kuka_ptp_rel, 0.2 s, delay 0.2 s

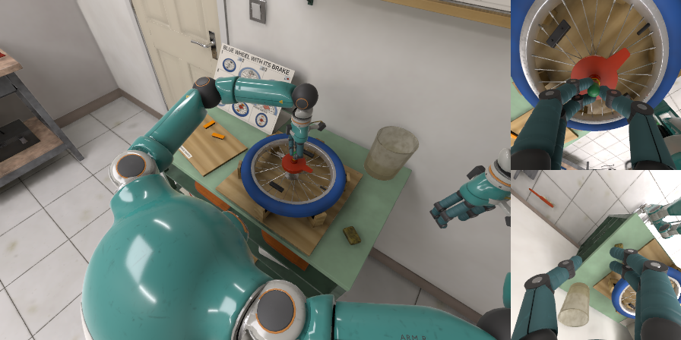R joints 113 85 -66 81 -76 112 65, 497 -399 304, 0 0 -100, -77 63 0, 40, tips 0 -29 146, 12 28 147, -12 28 147. L joints 112 44 -70 87 -82 96 -63, 517 48 176, 1 -1 -100, -66 -75 0, 3, tips 0 11 144, 12 -12 146, -12 -6 144. Torso joints 431. Base. Camera -11 -248 820, 46 42 -78, 68 -74 0

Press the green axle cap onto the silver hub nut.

R: PTP_REL {A1 -0.06, A2 -0.01, A3 -0.02, A4 0.01, A5 0.00, A6 -0.04, A7 -0.01}
R: GRIP(40.6)
L: PTP_REL {A1 -0.05, A2 -0.02, A3 -0.02, A4 -0.02, A5 -0.02, A6 -0.03, A7 -0.01}
L: GRIP(0.0)
